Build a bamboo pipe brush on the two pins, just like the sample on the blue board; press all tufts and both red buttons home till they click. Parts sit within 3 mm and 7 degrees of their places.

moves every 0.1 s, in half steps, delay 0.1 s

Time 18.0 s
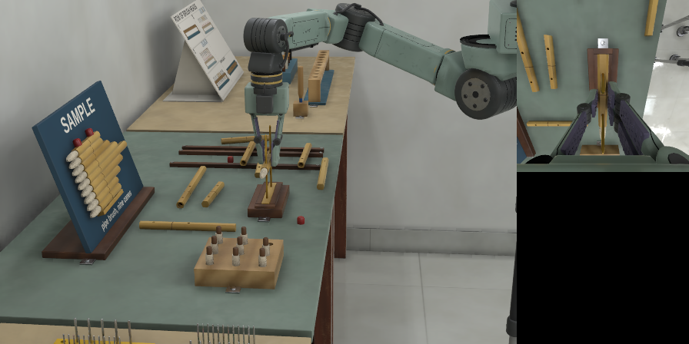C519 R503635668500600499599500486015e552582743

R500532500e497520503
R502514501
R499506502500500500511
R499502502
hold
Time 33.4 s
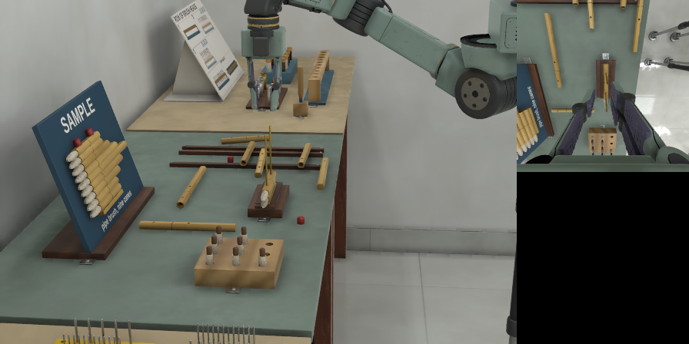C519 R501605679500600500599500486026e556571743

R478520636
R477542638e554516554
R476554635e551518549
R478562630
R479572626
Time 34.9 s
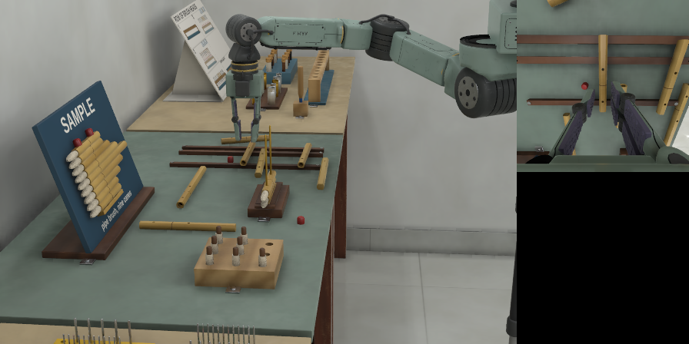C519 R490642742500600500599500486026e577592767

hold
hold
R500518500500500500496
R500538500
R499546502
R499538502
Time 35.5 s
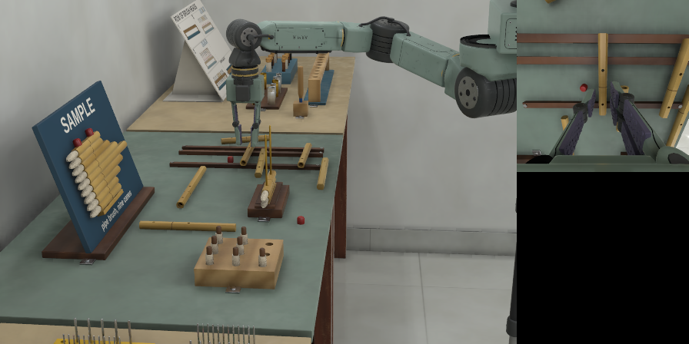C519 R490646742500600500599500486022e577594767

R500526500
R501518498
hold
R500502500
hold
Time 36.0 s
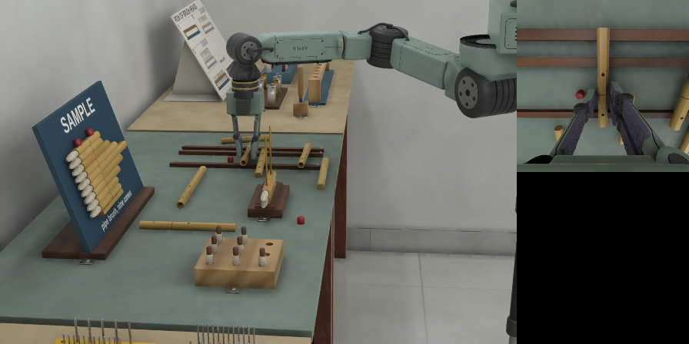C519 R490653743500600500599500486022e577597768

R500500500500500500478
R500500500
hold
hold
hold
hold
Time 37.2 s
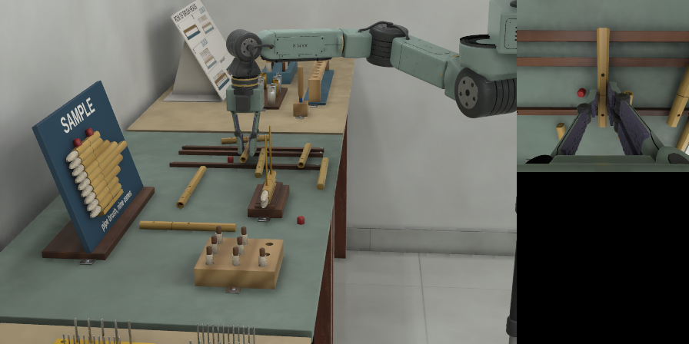C519 R490650743500600500599500486015e577595768

R475436424501482515500
R469438397501474523500
R467442377504464533500
R470450374504460537500
R473456367508456540500
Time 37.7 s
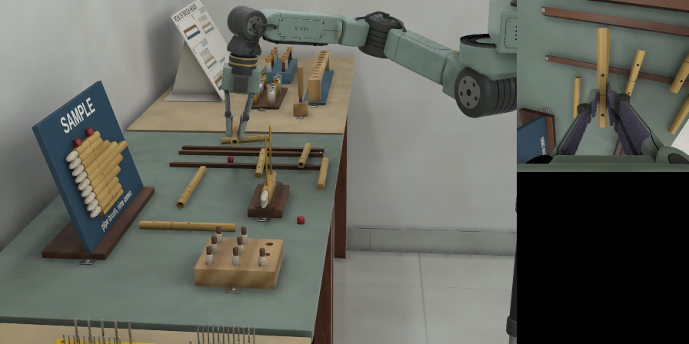C519 R484633721483599500598517506015e572589764

R477460366512458540500
R484464364514460540500
R488466359518458542500
R493470361520462540500e458478456
R498472360524464542500e451472444
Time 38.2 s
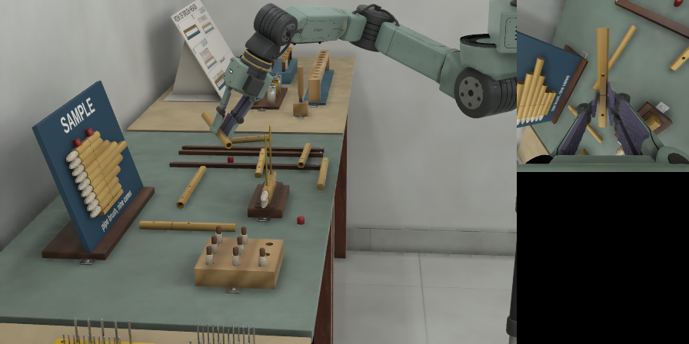C519 R478623685449586498576547545015e564583756

R502474360526464542500
R507476357529466541500
R513478359530470542500e433492408
R517480358534472543500e428502392
R523484362536476544500e432508381
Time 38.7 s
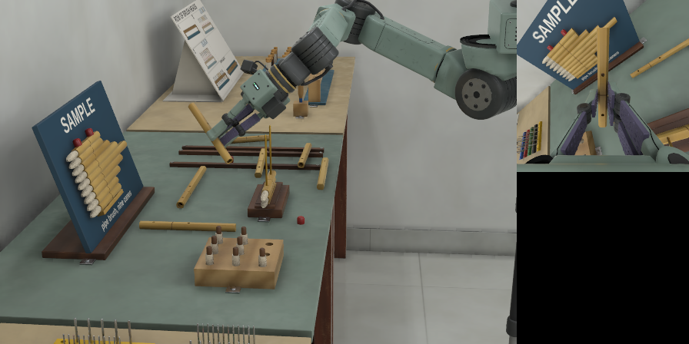C519 R479616647421561497537552577015e549576737

R528486360538478544500e443492361
R534492360539482542500
R538492365539486540500
R545498363541488541500
R548506368540490539500e504490330
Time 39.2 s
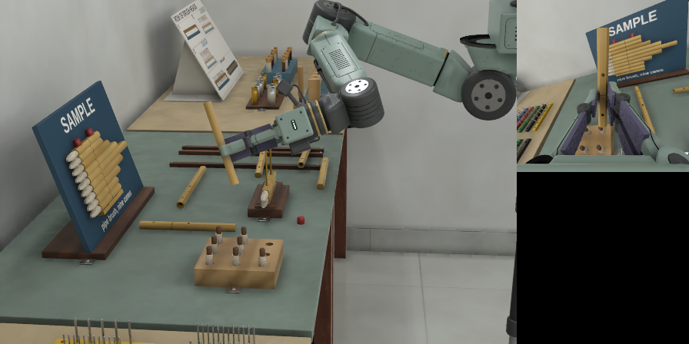C519 R487613610404528496505529596015e536574699

R552516374535494535500e519496336
R555526385527496528500e524516350
R545540414516498516500
R531550445508500507500
R515548473e510522457
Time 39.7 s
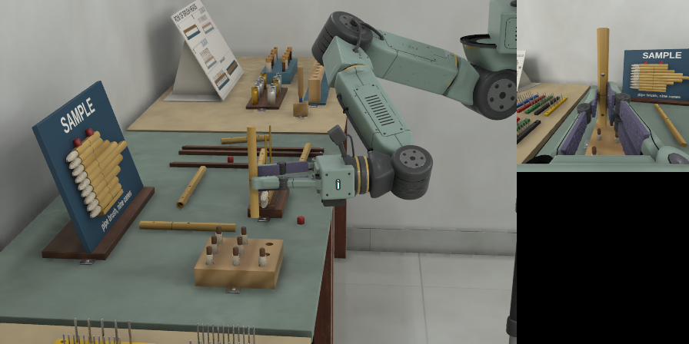C519 R500618579400501496496502600015e540576659

R504538493e513498473
R500526500
R499520502
R500518500
R500514500
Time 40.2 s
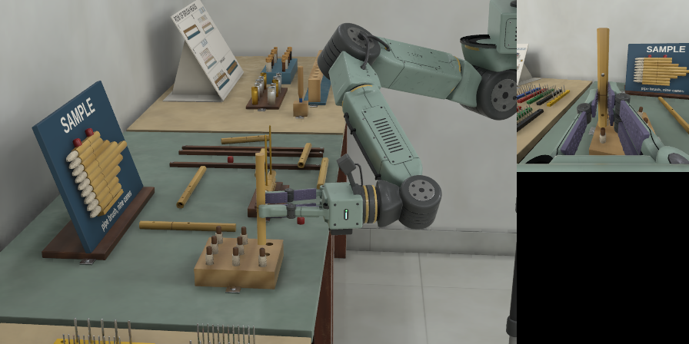C519 R502627576400500496496500600015e542580652

R502512501
R500512500
R500510500
hold
hold
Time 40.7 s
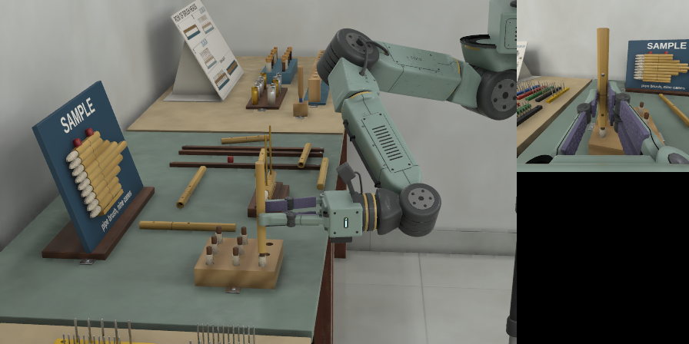C519 R502631576400500496496500600015e541582651

hold
R500506500
R500514500
R500514500
R500510500
hold
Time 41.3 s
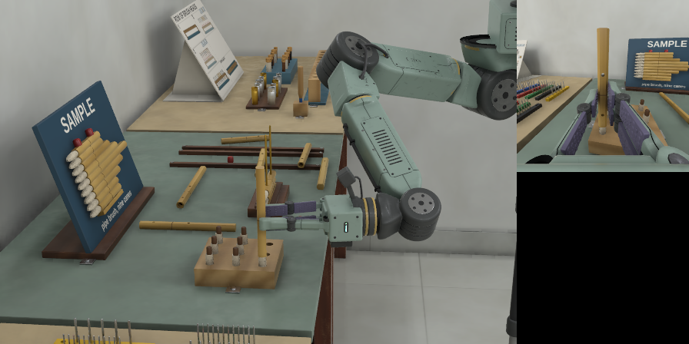C519 R502632576400500496496500600015e541583651

hold
R498494499
R498476499
R500450500
R501430503499500497500
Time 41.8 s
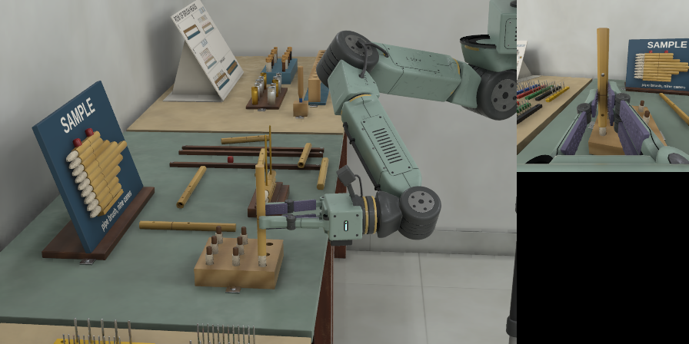C519 R502631576400500496496500600015e541582651

R499410515487500487500e506434546
R498396533474502477500e500430576
R499398561458506461500e493440609
R498414582448512447500e484468632
R500434597443518443500e470518633
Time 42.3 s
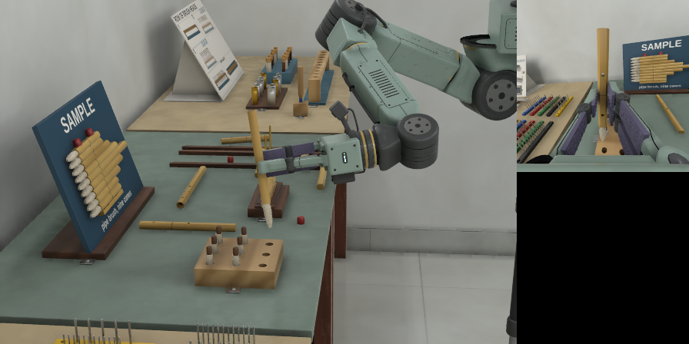C519 R502607583402517496499519598015e541567668

R498446607445524444500e471542625
R495460616447532443500e489530616
R496470619452538442500e499524605
R498478621454544441500e505524599
R497488623459548440500e517508594
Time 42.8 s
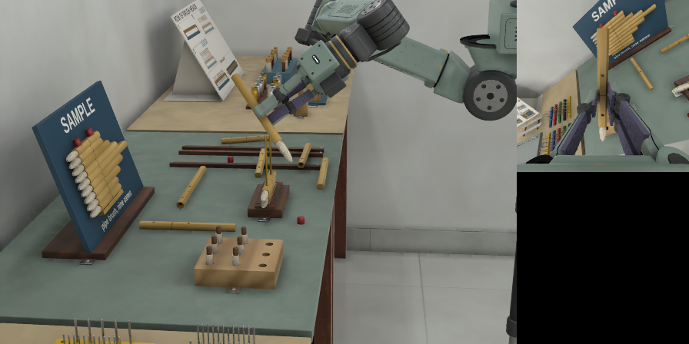C519 R502593611422563496540554575015e537572701

R498496626465552440500e527498591
R501502625471554442500e535488585
R500512626476560439500e544478582
R502522621482560441500e542482569
R501538618489560444500e542486563
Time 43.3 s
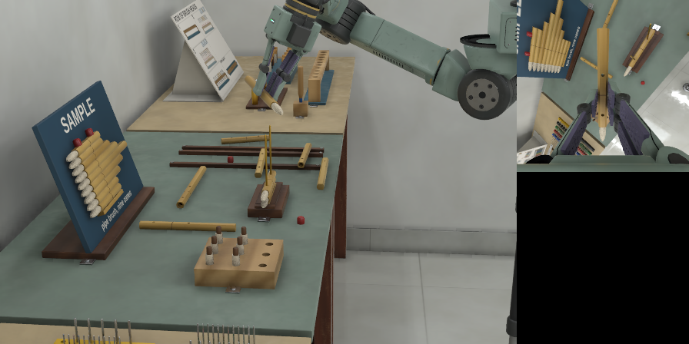C519 R502592643463593498589536527015e545571725

R500552608494554449500e533500553
R499562578499536466500e527502540
R499568548500520481500e519506532
R501556523e508512520
R500540506501504498500
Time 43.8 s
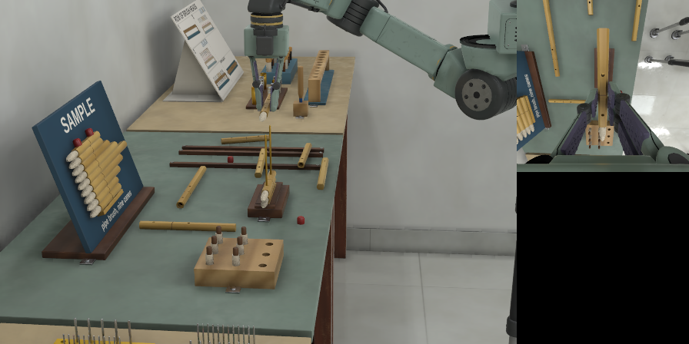C519 R503606667499600499599501488015e553571738

R500530500
R500522500500500500500
R500516500
R500512500
R500512500
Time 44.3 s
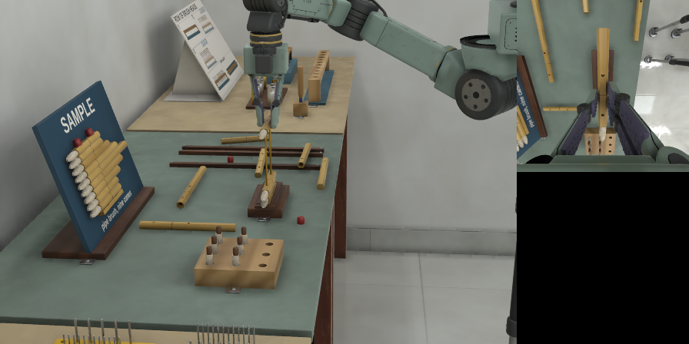C519 R503613668500600500599500486015e553574740

R500512500
hold
hold
hold
R500522500
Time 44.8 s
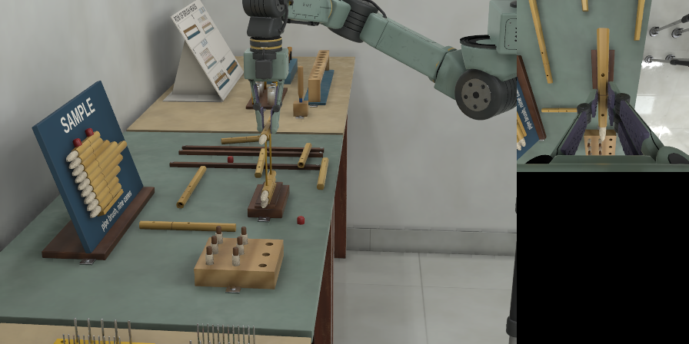C519 R503616668500600499599500486015e553575741

R500546500
R499570502
R500580500
R500582500
R500570500e493538508
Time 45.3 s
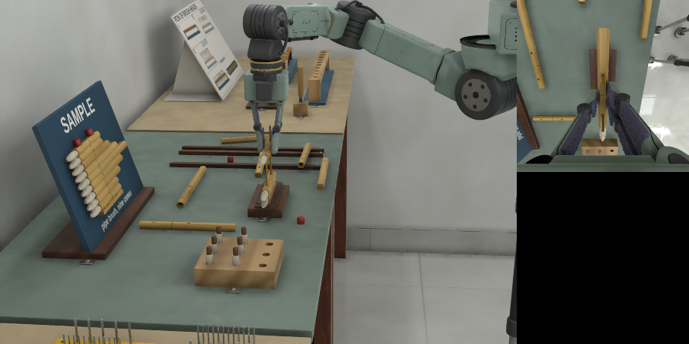C519 R503629668500600500599500486015e552580743

R500548500
R500532500
R500514500
R500506500500500500511
R500502500
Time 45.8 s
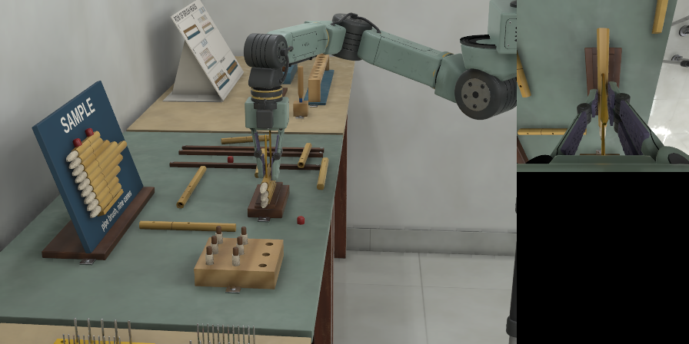C519 R503641668500600499599500486015e551587744

hold
hold
hold
hold
R500484500500500500506
R500464500
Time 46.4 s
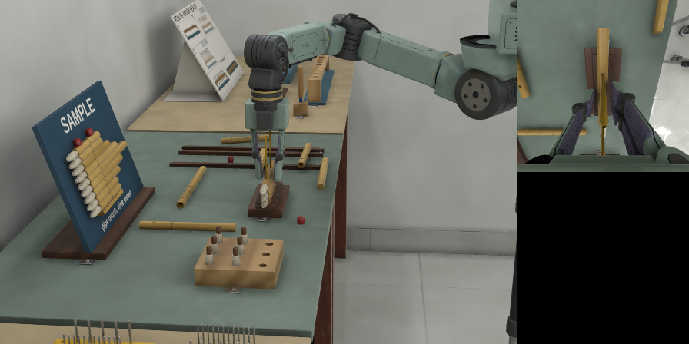C519 R503641668500600500599500486026e551587744

R500442500
R500426500
R500416500
R502410501500496500500
R506406508500474500500e505470491
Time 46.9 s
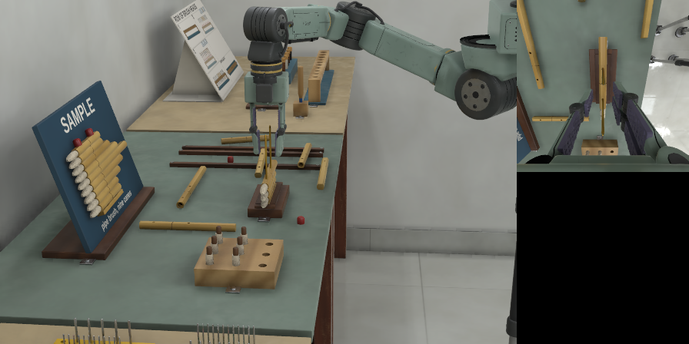C519 R503625668500600499599500486032e552579742

R512400521500448500500e508478496
R523416539502424501500
R533438553502410501500e536482531
R539464566501406498500e548488545
R545484574501402498500e558494555
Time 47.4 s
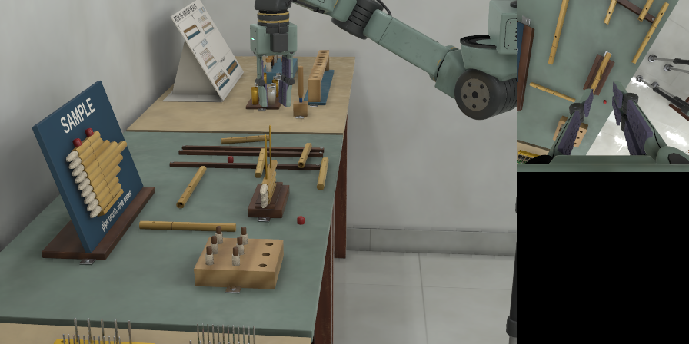C519 R507603675499600499593501537032e557572744

R546502576500402500500e565498557
R545514574500404500500e572502557
R546526572502404501500e568514554
R544536571503402499500e572514551
R539544566501404498500e575514548
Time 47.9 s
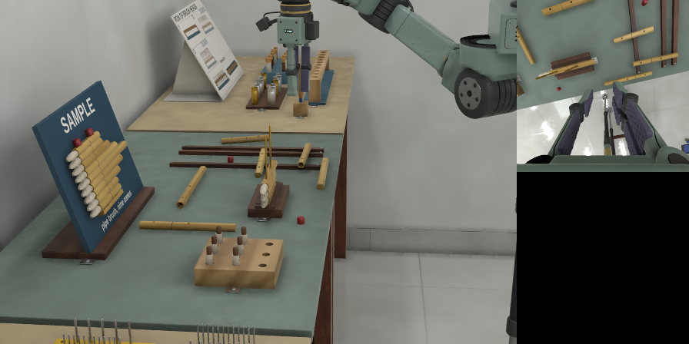C519 R519603695499600500529501596032e575573760

R538550563501404498500e573516541
R536556558500404500500e568520535
R532560555500402500500e565530534
R530566548500402500500e558530528
R528572543503404499500e556518521
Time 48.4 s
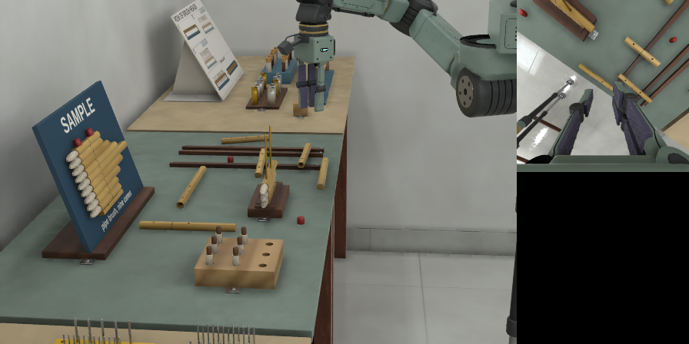C519 R529617711500600500444500583032e594579771

R523578537503408499500e544536521
R518584529500414500500e530564523
R511580518500440500500e516562516
R505568510500466500500
R503550503500486500500
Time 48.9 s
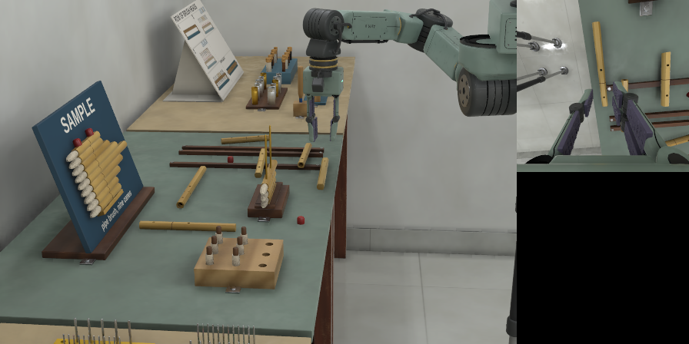C519 R535638720500600500402500520032e604591777

R502536501
R500520500
R500510500
R500504500
hold
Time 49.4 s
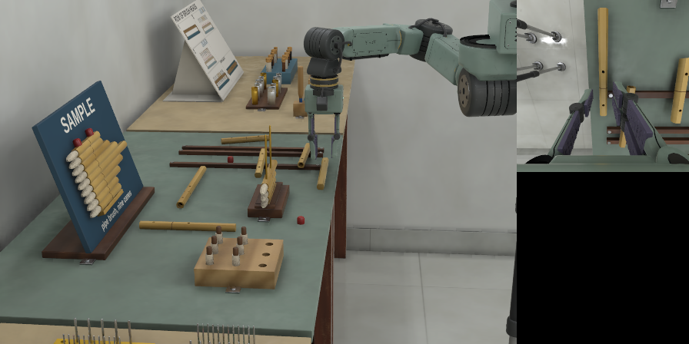C519 R535647721500600500401500514032e605596777

hold
R499514502500498500500
R501530504
R501534503
R500530500500500500495
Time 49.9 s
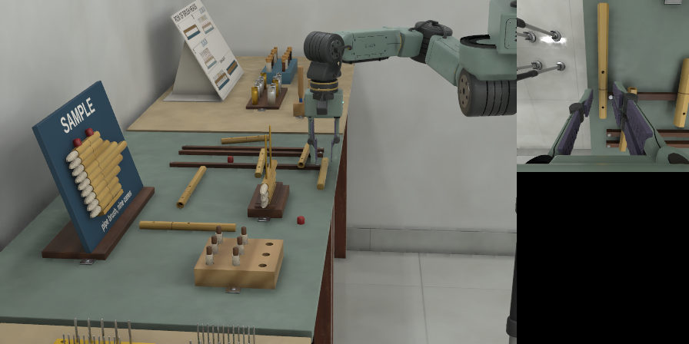C519 R535650721500600500401500513032e605598778

R500520500
R500516500500500500468
R502518501
hold
hold
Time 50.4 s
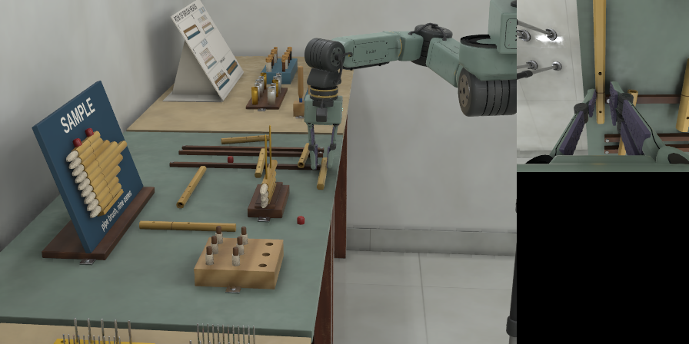C519 R534653721497600501401497513020e605599778

hold
R502516501
hold
hold
R498502499500500500500
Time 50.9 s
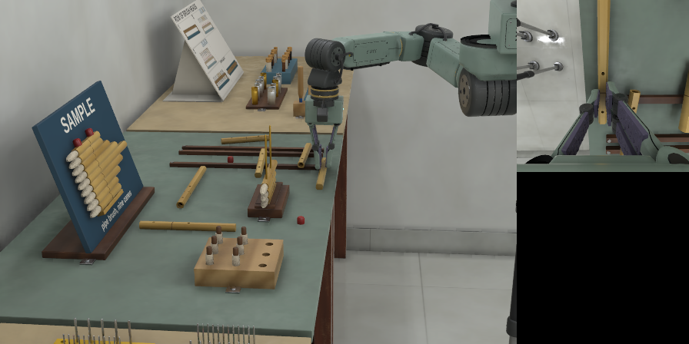C519 R535653721499600500401499514010e606599778

hold
hold
hold
R500500500
hold
hold
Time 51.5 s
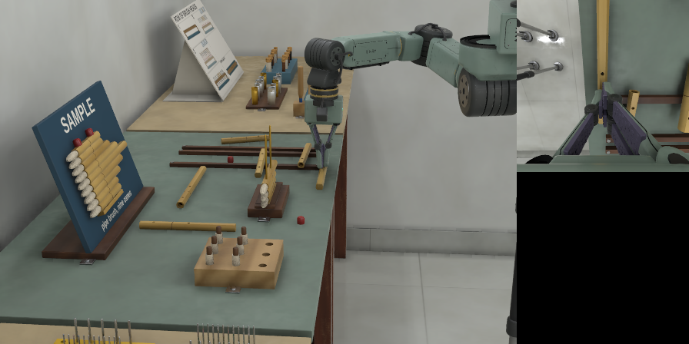C519 R535653721499600500401499514000e605599778

hold
hold
R500500500500500500532
hold
hold
hold
